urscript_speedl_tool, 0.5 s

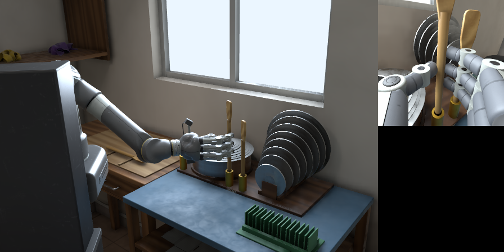R 118 532 1298, 98 0 19, 19 -1 -98, 9, tips 0 -17 175, 30 16 178, 0 15 178, -30 15 178. Base. Camera 721, -1 34 94, 100 4 0

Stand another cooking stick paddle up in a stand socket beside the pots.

speedl(in_tool([-0.091, 0.000, -0.001, 0.00, -0.01, 0.00]), a=5)
rq_move(255)
set_thumb([0.000, -0.002, 0.002])
set_index([0.000, 0.000, 0.000])
set_middle([0.000, 0.001, 0.002])
set_ring([0.000, 0.000, 0.000])
set_base([0.000, 0.000, 0.000])
